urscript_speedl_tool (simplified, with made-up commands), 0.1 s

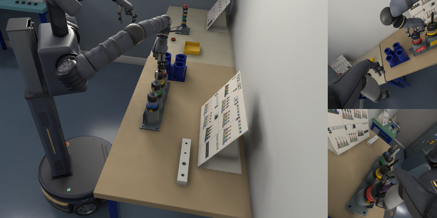R 35 759 1296, 0 100 0, -19 0 -98, 42, tips 16 17 124, 24 75 125, 6 75 125, -11 43 56, -22 42 51. L -185 634 1551, 0 100 0, -100 0 -5, 46, tips 15 -16 124, 24 -77 125, 6 -78 125, -10 -40 66, -21 -39 59. Base. Camera 937, 4 65 76, 100 -6 0

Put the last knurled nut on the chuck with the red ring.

right: speedl(in_tool([0.000, 0.000, 0.000, 0.02, -0.03, -0.38]), a=5)
right: rq_move(140)
right: set_thumb([-0.003, -0.057, 0.005])
right: set_index([0.003, 0.032, 0.005])
right: set_middle([-0.001, 0.030, 0.006])
right: set_ring([0.000, 0.000, 0.000])
right: set_little([0.000, 0.000, 0.000])
left: speedl(in_tool([0.000, 0.000, 0.000, 0.00, 0.00, 0.00]), a=5)
left: rq_move(131)
left: set_thumb([0.000, 0.000, 0.000])
left: set_index([0.000, 0.000, 0.000])
left: set_middle([0.000, 0.000, 0.000])
left: set_ring([0.000, 0.000, 0.000])
left: set_little([0.000, 0.000, 0.000])
set_base([0.000, 0.000, 0.00])
